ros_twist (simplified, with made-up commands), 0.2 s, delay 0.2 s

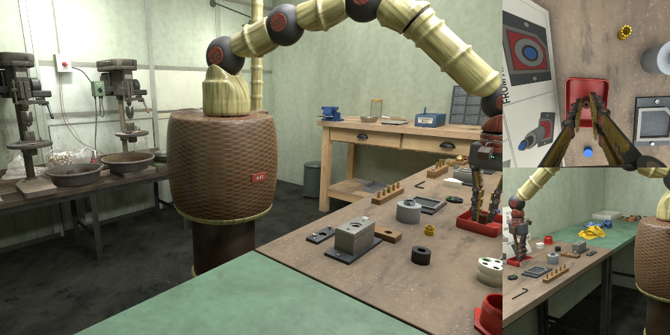R 745 283 860, 1 0 -100, -100 -6 -1, 16. Base. Camera 963 -682 1174, -74 63 -23, 65 76 -1

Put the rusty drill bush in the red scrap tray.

twist: {linear: {x: 0.000, y: 0.000, z: 0.000}, angular: {x: 0.00, y: 0.00, z: 0.00}}
gripper: {position: 0.031}
cmd_vel: {linear: {x: 0.000, y: 0.000}, angular: {z: 0.00}}
